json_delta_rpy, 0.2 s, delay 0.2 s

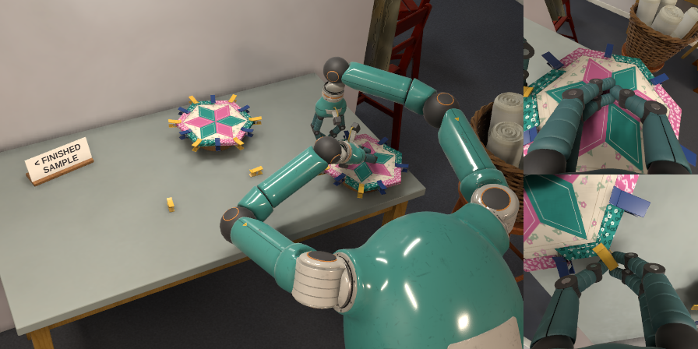R 648 -125 871, 0 1 -100, 24 97 1, 0, tips 0 -10 145, 12 9 147, -12 4 145. L 522 -180 885, 28 -78 -55, -90 -41 12, 0, tips 0 7 144, 12 -2 146, -12 0 142. Base. Camera -693 833 2182, 65 -36 -67, -45 -89 5

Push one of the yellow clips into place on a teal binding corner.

{"right": {"position": {"x": -1.9, "y": -3.0, "z": 1.0}, "rotation": {"roll": -0.3, "pitch": -0.4, "yaw": 1.3}, "index": {"index_x": 0.0, "index_y": -1.6, "index_z": -0.7}}}
